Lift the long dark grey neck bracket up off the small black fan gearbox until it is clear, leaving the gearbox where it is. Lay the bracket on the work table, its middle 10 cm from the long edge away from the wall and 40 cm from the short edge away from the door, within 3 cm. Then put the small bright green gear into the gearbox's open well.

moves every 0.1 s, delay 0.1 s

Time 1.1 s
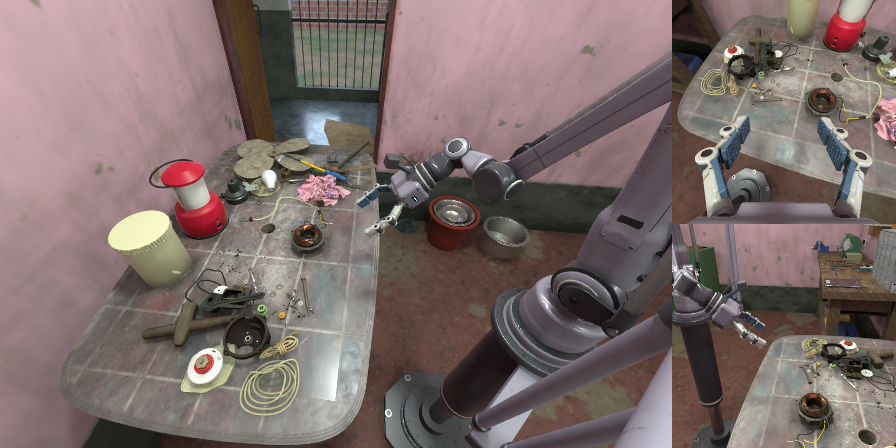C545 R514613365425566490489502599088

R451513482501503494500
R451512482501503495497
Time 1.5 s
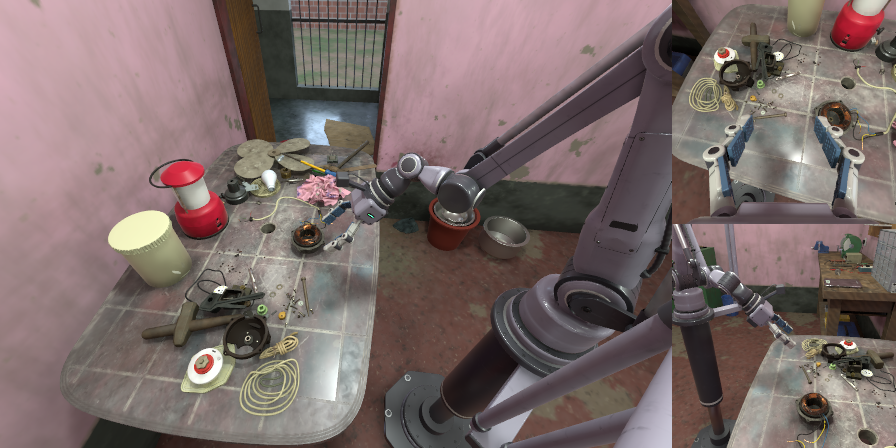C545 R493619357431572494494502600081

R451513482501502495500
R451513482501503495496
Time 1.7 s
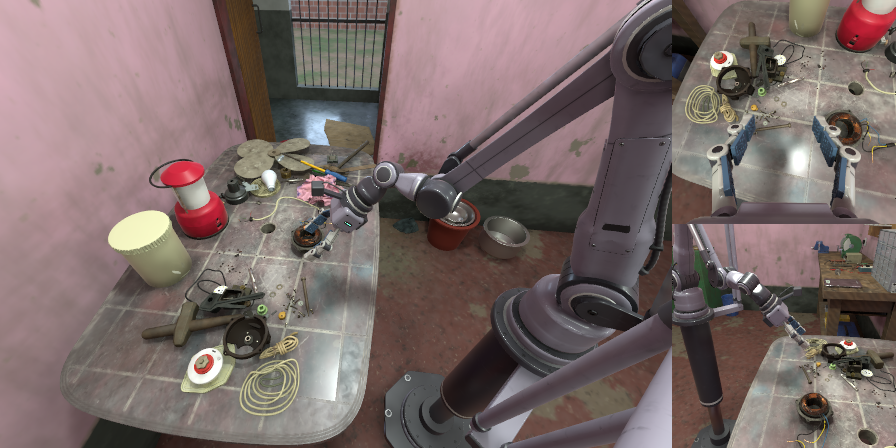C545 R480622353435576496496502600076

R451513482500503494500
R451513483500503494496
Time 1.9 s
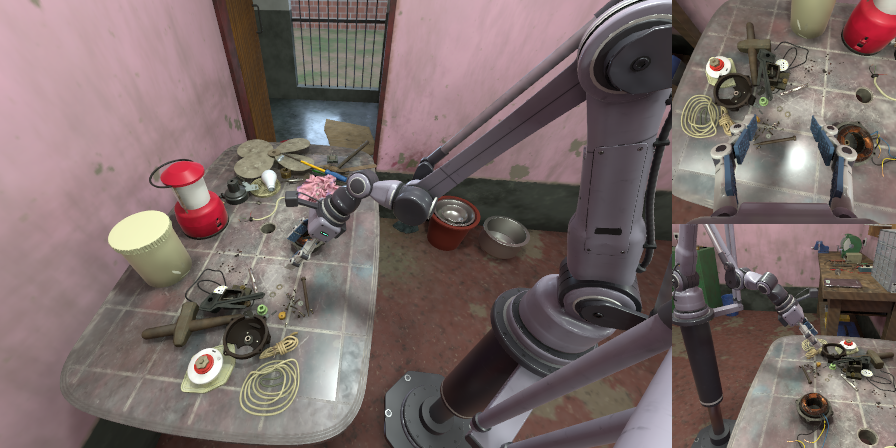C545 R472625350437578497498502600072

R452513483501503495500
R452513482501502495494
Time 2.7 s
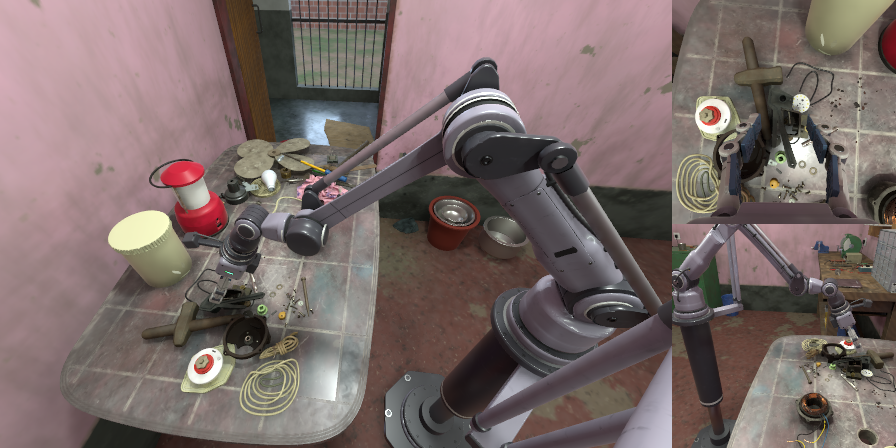C545 R432638336451587503505500600062

R491510499
R496505500
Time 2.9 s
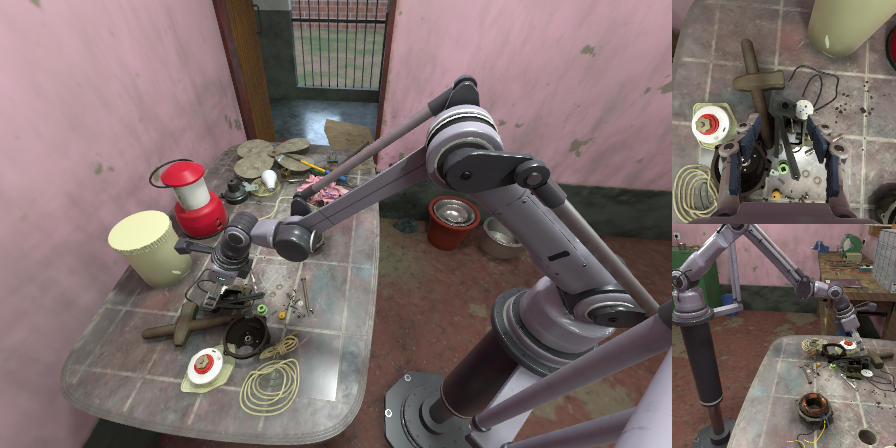C545 R429641336452587503506500600062

hold
hold
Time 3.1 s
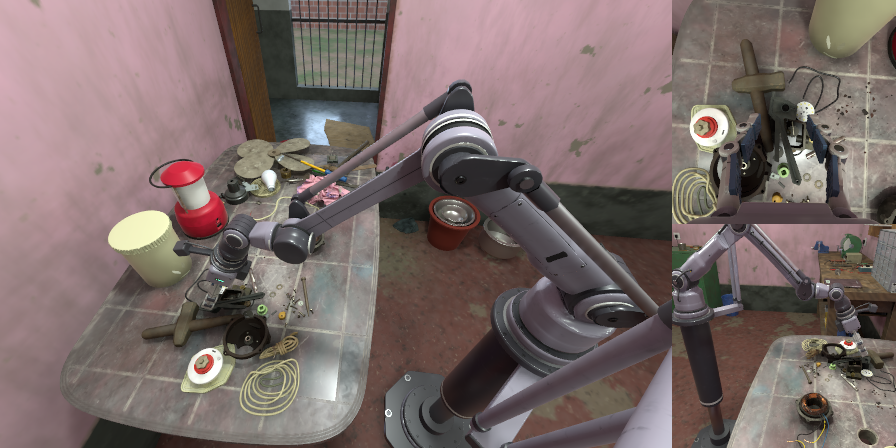C545 R428642336451587503506500600062

hold
R497507500
R495515500
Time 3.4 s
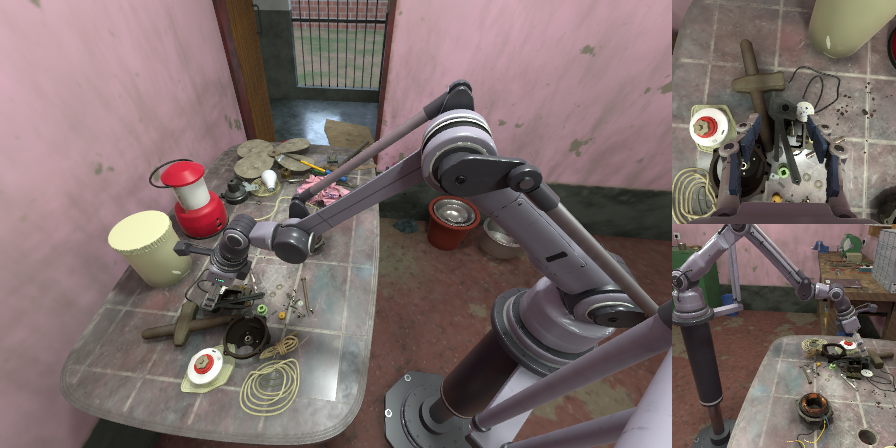C545 R428642336451587503506500600062

R493518499
R492518500
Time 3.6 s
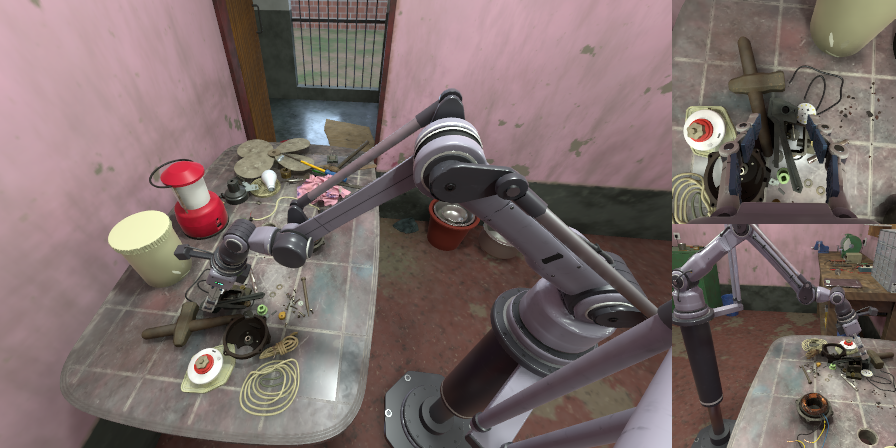C545 R427646336451587503506500600062

R493516500
R494514500
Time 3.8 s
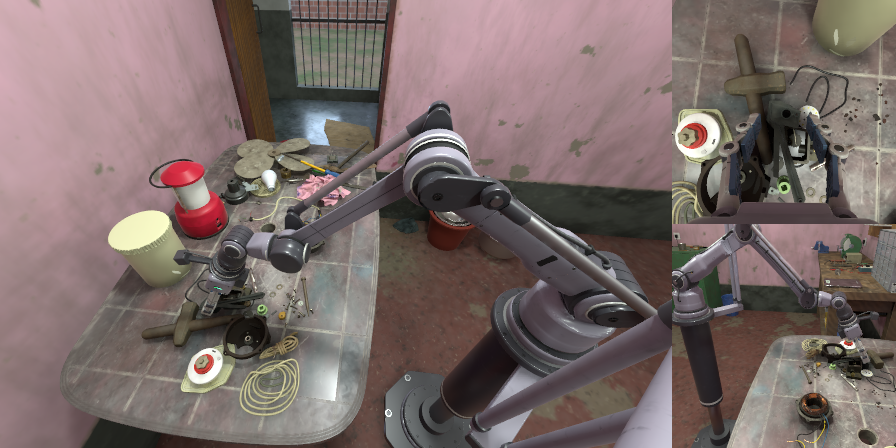C545 R425650336451587503506500600062

R494512500
R494510501
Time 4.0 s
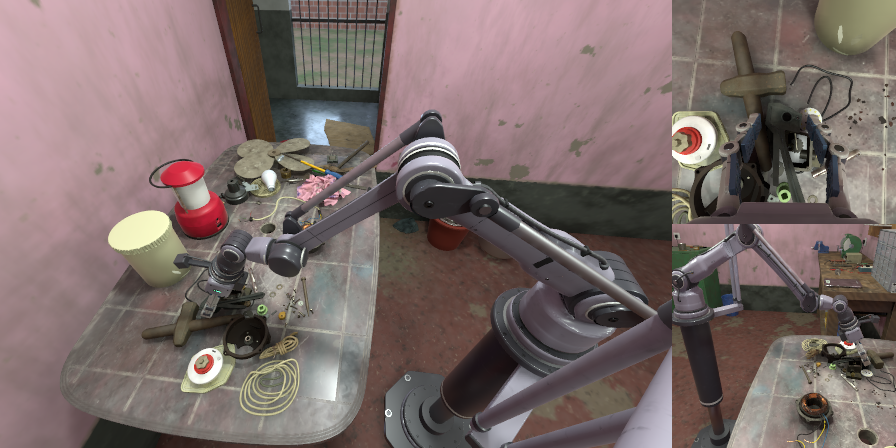C545 R424653336451587503506500600062

R496506500
R499502500
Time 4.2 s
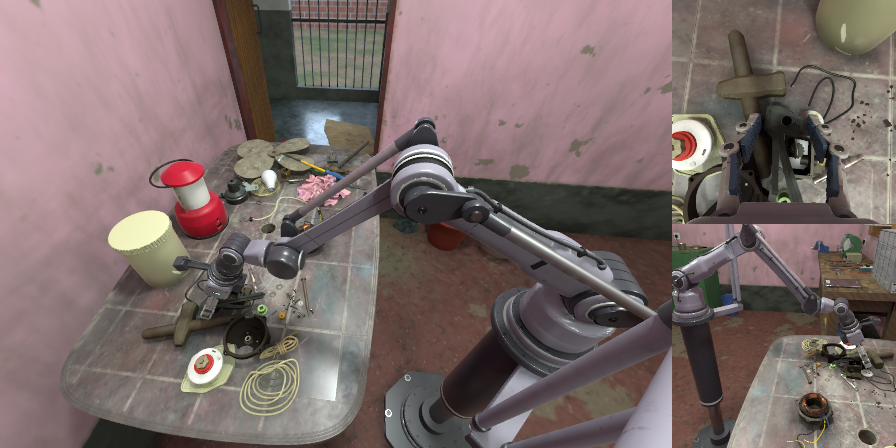C545 R423655336451587503506500600062

hold
hold
R500500500500500500477
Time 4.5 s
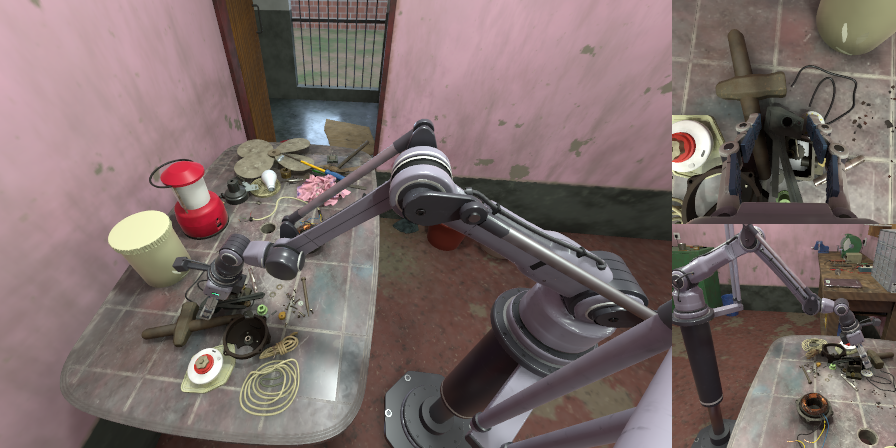C545 R423655336451587503506500600062

hold
hold
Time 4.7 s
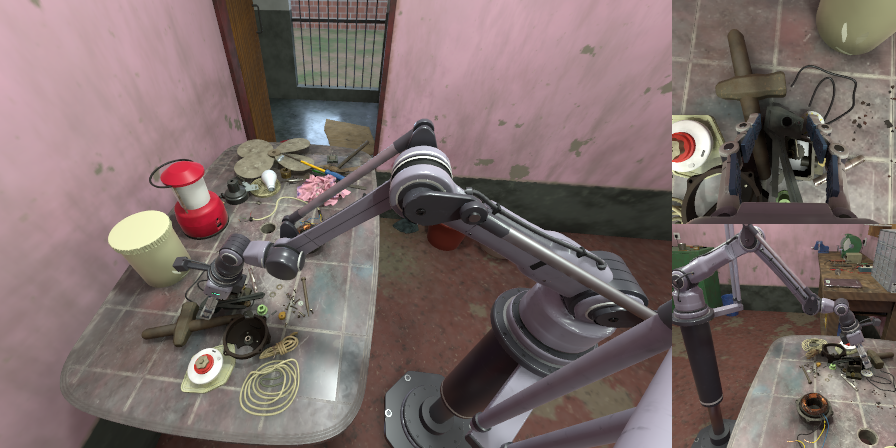C545 R423655336451587503506500600061

hold
hold
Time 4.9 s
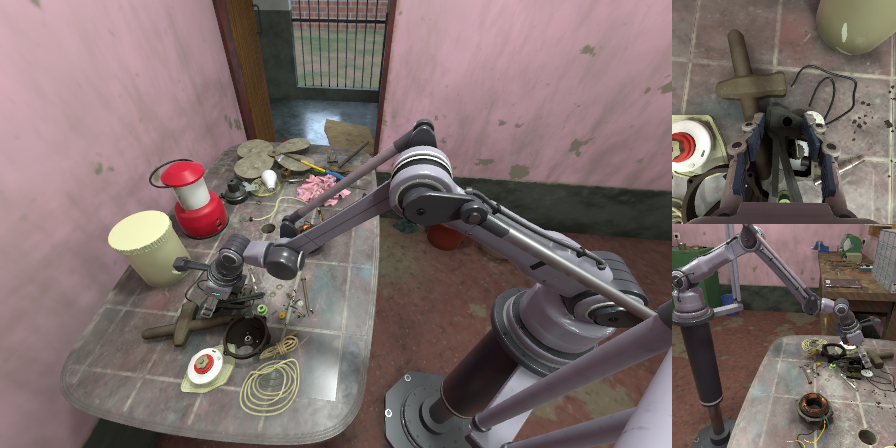C545 R423655336451587503506500600050

hold
R500491500
R500480500500499500500
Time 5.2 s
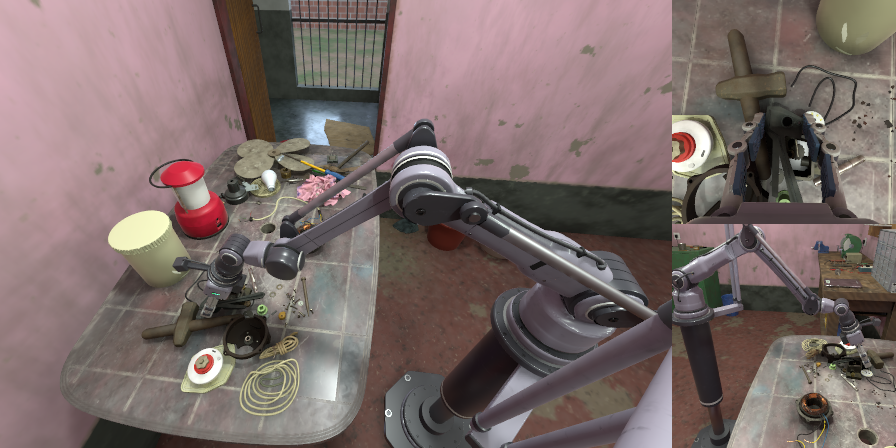C545 R423654336451587503506500600050

R500469500500495501500
R502461501499490502500
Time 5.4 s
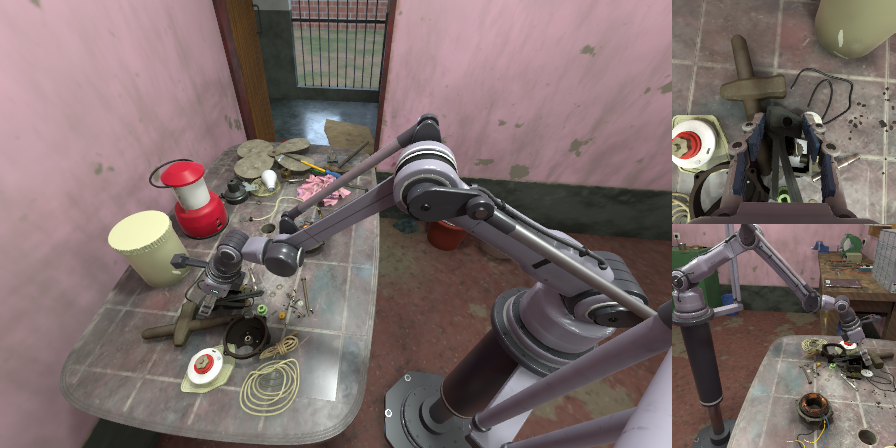C545 R423649336451587502505500600050

R512460503498486504500
R524466505498484505500
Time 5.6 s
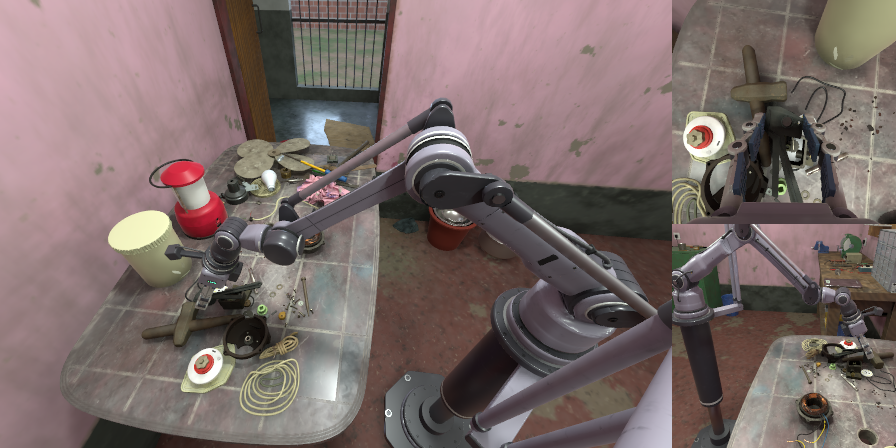C545 R423642336450587499498501600050

R537480509497483505500
R545494511497483504500
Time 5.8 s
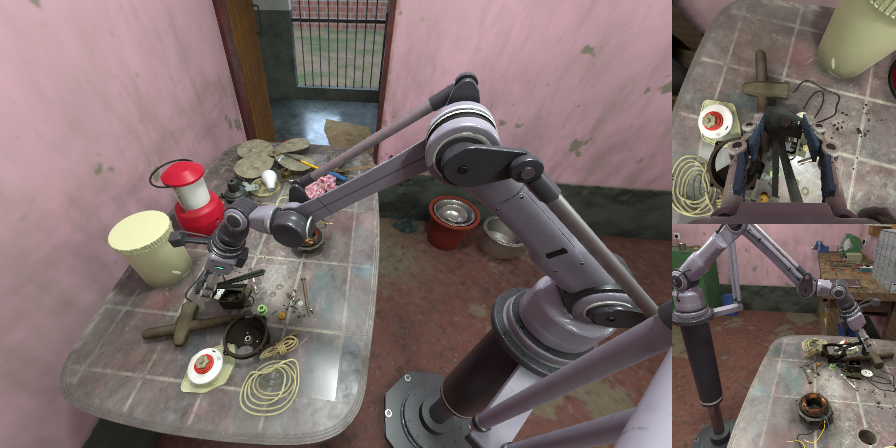C545 R428635337447585492487502599050

R548502512497483504500
R549504511498482504500
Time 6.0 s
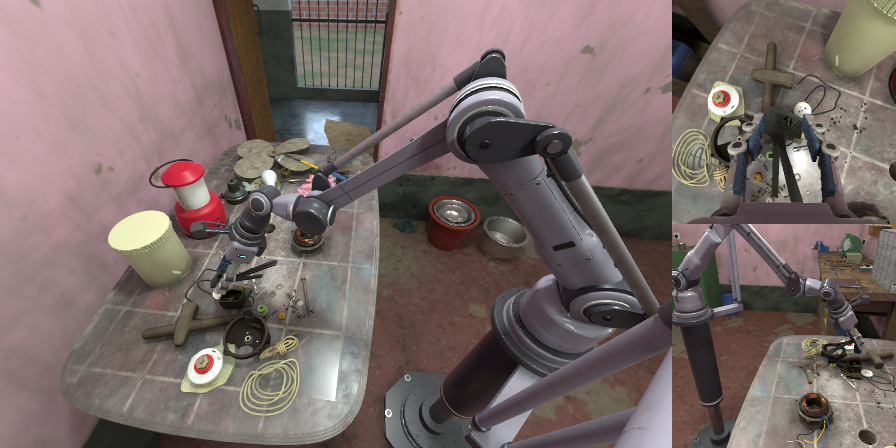C545 R440633340446582481471503596050

R549504512498482504500
R549504512498482504500
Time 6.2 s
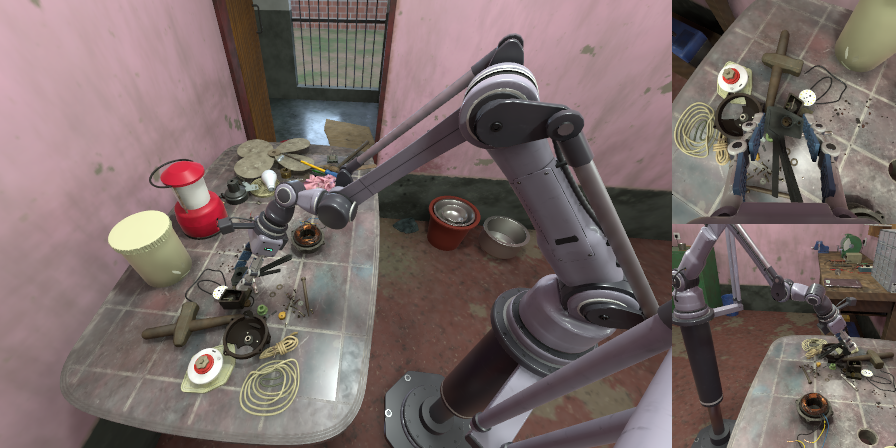C545 R448633342446580475462503592050

R549504512497482504500
R549504512497483504500
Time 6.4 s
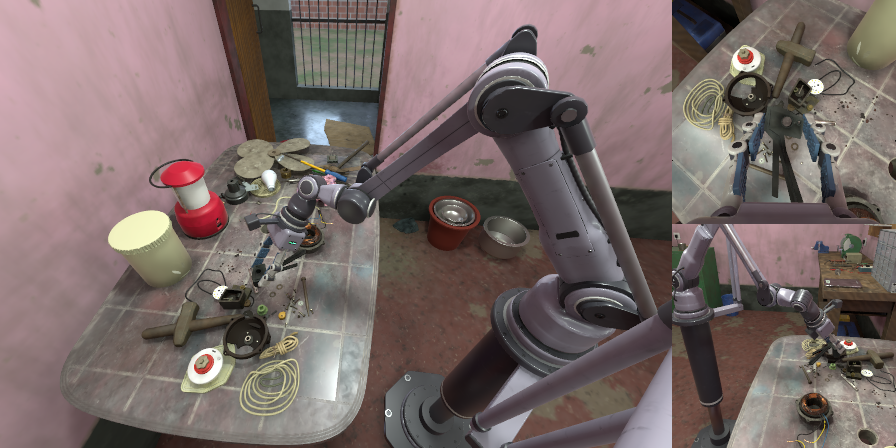C545 R461634345447577465447502585050

R549504512498483504500
R549505512498482503500
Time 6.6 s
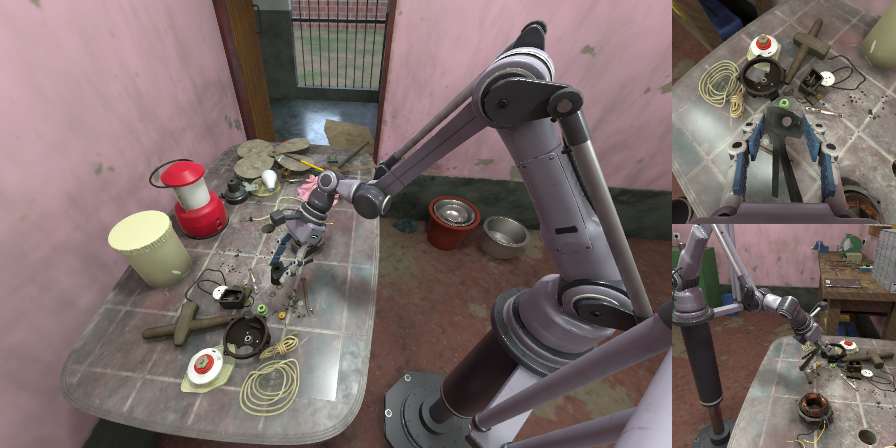C545 R469635347449575458439502579050

R550506512497482503500
R549508512497482504500
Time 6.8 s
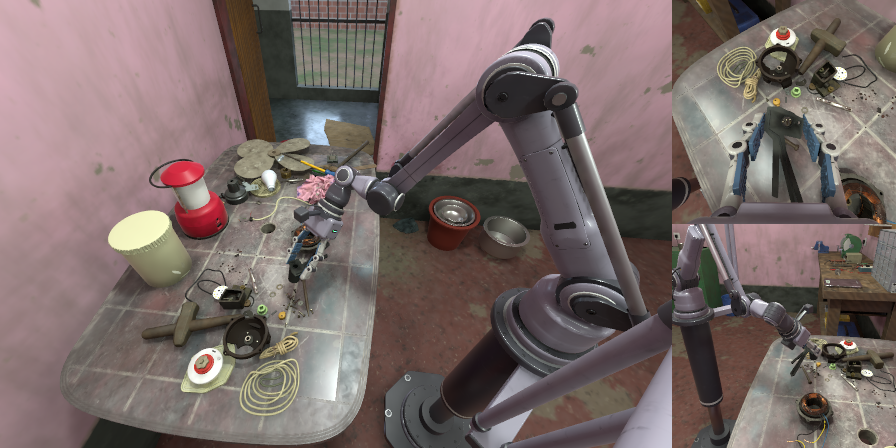C545 R480635349452573451429501571050

R543514510498483503500
R535522509498485503500
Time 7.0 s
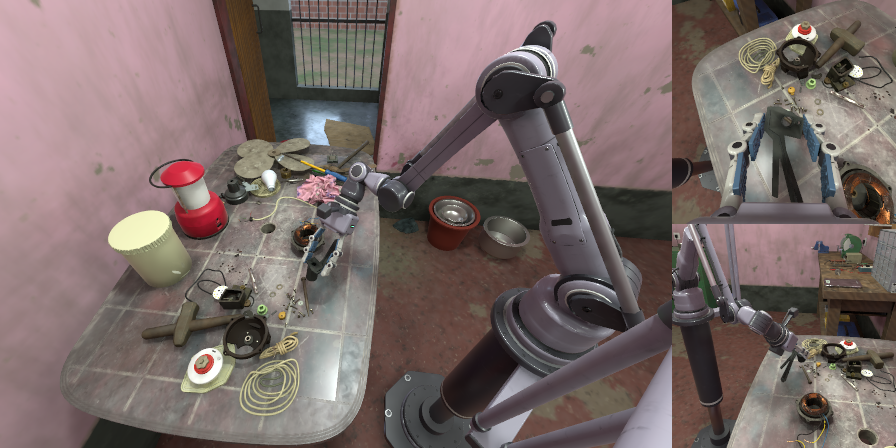C545 R493637352457569442419499558050

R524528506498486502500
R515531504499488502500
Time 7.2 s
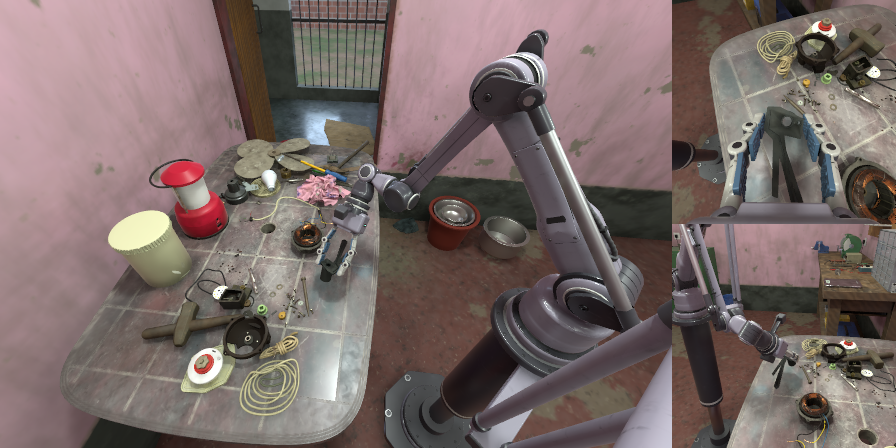C545 R500642354461567437413497550050

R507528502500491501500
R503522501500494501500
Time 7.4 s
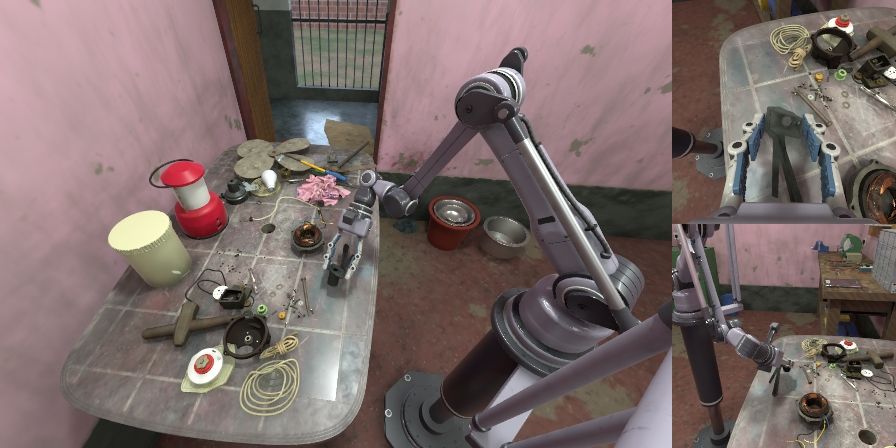C545 R502649354466566434409496542050

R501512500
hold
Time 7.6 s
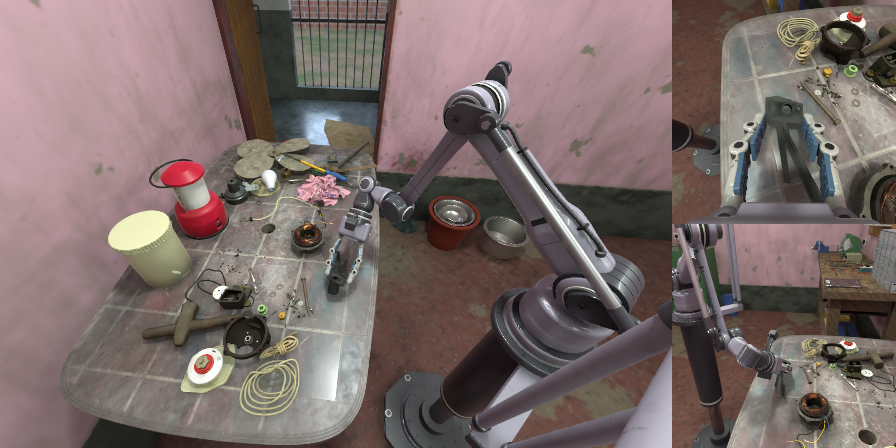C545 R502652354467566432408495539042

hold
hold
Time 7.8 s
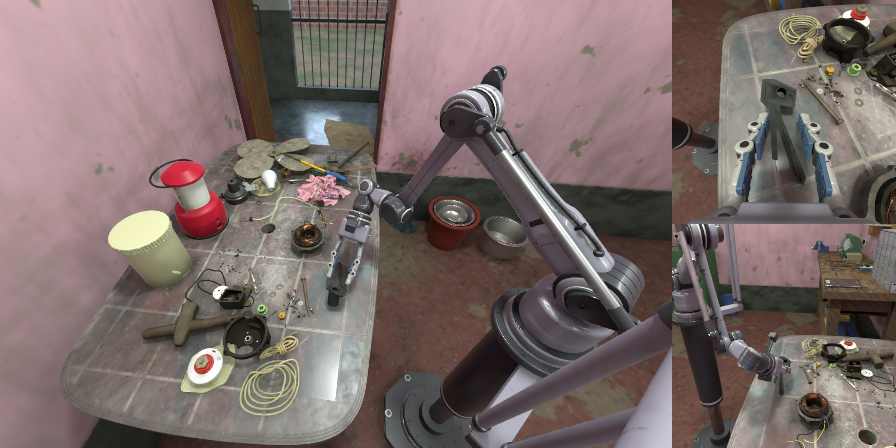C545 R502653354468566432408495539039

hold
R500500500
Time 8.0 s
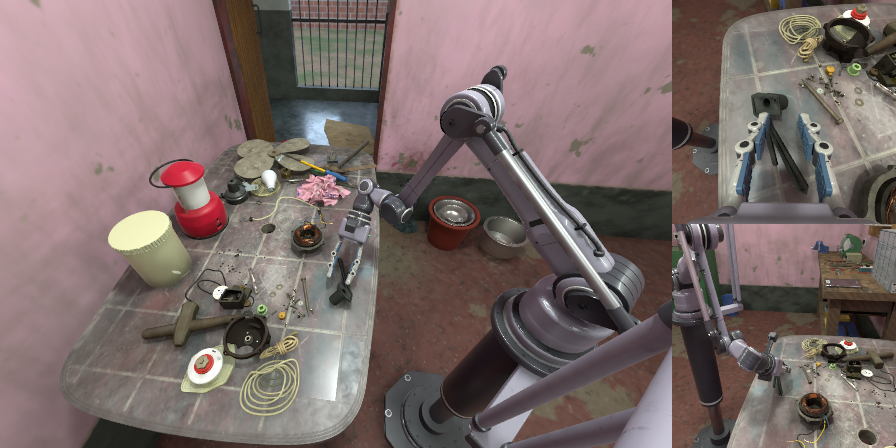C545 R502653354468566432408495539039

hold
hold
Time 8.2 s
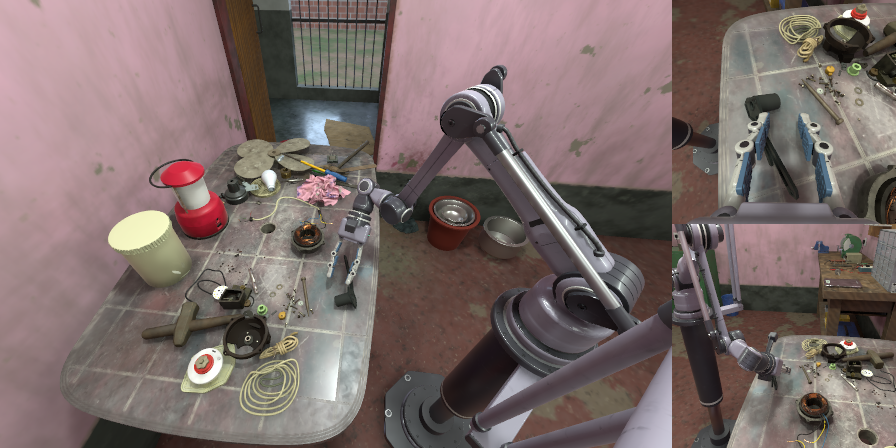C545 R502653354468566432408495539039

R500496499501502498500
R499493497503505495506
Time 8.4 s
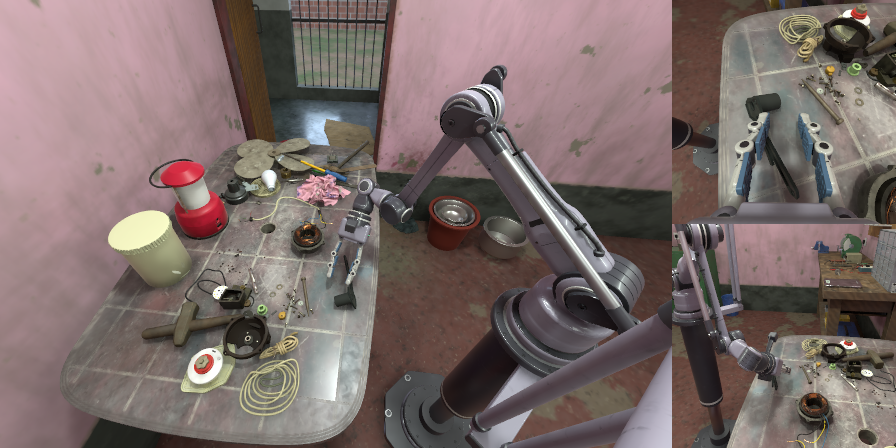C545 R502653354468566432408495539039

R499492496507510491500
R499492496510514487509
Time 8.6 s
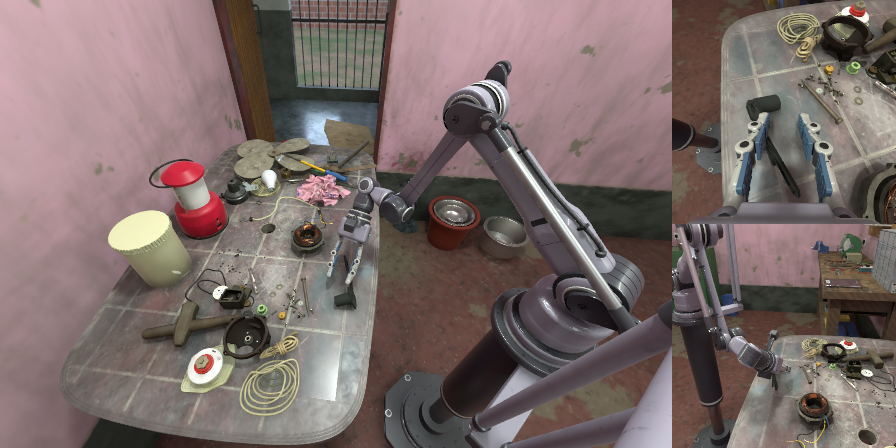C545 R502652354468569435409498542039

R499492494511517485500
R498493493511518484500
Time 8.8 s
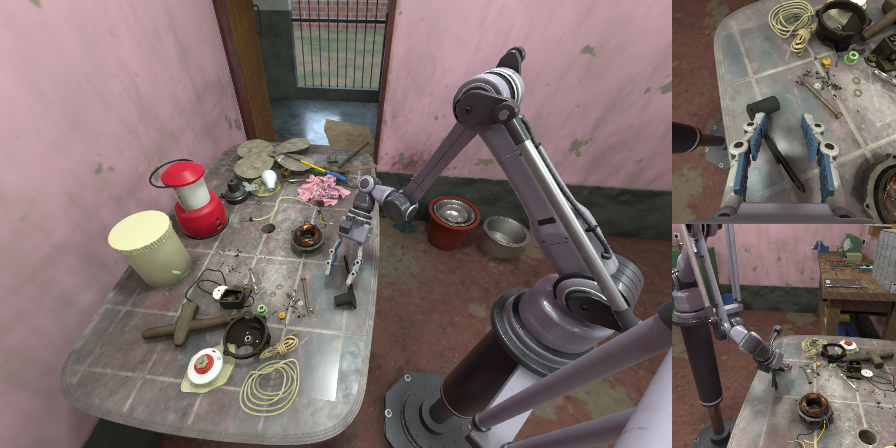C545 R502650353469576443414503551048

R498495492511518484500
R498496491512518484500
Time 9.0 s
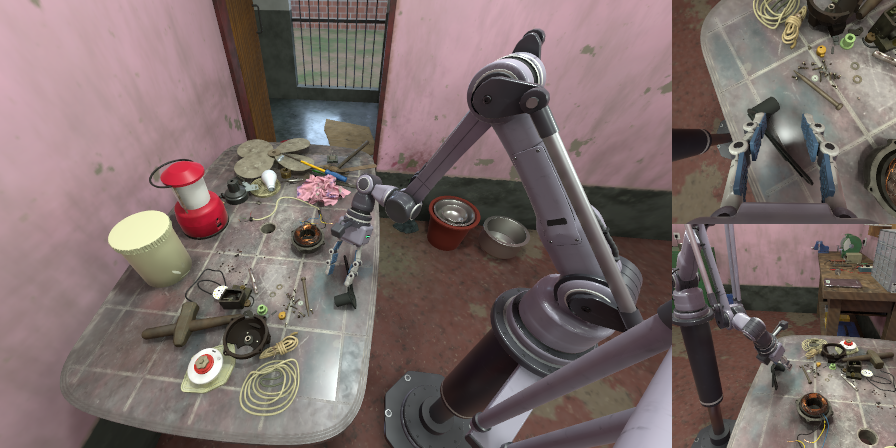C545 R501648351473586456425509565048

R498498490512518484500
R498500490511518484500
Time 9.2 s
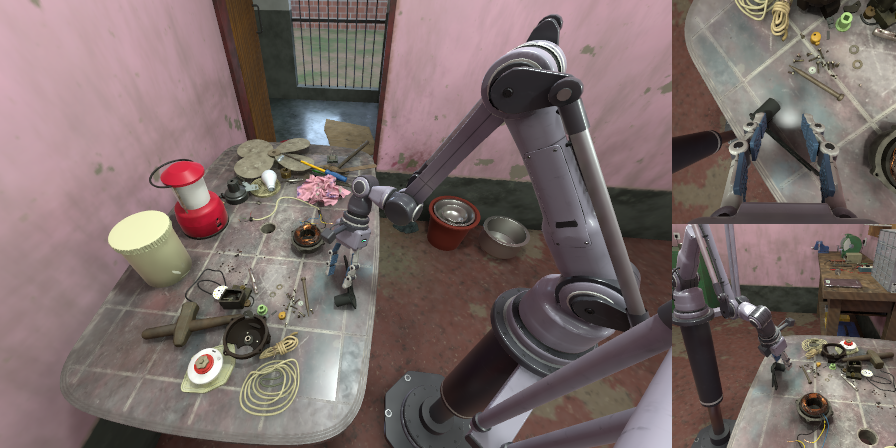C545 R501647349479592467435512575048

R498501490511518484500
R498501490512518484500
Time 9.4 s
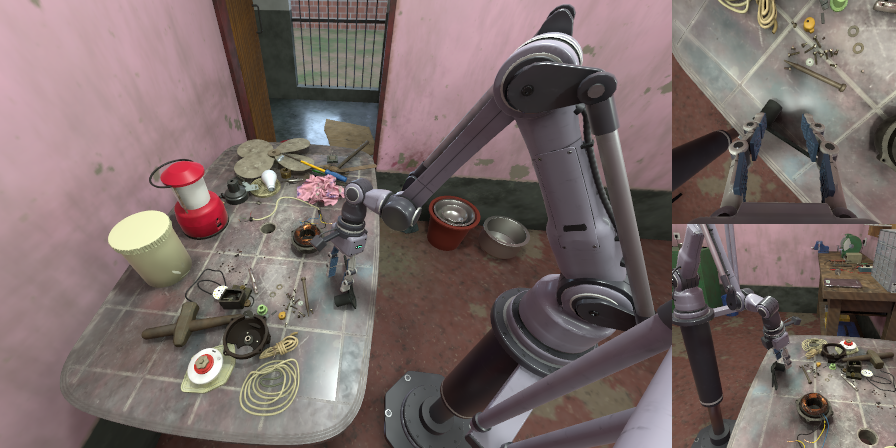C545 R501648347487596477448512584048

R498501490512518484500
R498501490511518484500
